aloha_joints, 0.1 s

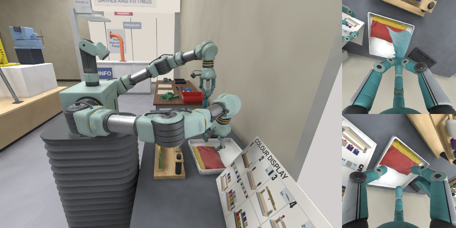R joints 96 33 -90 71 -99 96 91, 609 -156 201, 2 38 -93, -13 92 37, 60, tips 0 -38 147, 33 19 146, -33 19 146. L joints 116 3 -95 38 -121 131 124, 620 67 376, 7 0 -100, -71 70 -5, 0, tips 0 7 148, 6 -5 149, -7 -5 149. Torso joints 340. Base. Camera 331 -830 617, 9 93 -37, 100 -9 1
[2.023, 0.048, -1.666, 0.664, -2.106, 2.294, 2.165, 0.00, 0.000, 0.007, 0.148, 0.006, -0.005, 0.149, -0.007, -0.005, 0.149, 1.675, 0.574, -1.568, 1.233, -1.726, 1.679, 1.583, 0.42, 0.000, -0.038, 0.147, 0.033, 0.019, 0.146, -0.033, 0.019, 0.146, 0.340, 0.000, 0.000, 0.000]

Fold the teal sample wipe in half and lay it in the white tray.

[2.023, 0.048, -1.666, 0.664, -2.106, 2.294, 2.165, 0.05, 0.000, -0.008, 0.140, -0.013, 0.007, 0.136, 0.010, 0.006, 0.137, 1.662, 0.580, -1.553, 1.261, -1.727, 1.656, 1.635, 0.42, 0.000, -0.038, 0.147, 0.033, 0.019, 0.146, -0.033, 0.019, 0.146, 0.340, 0.000, 0.000, 0.000]
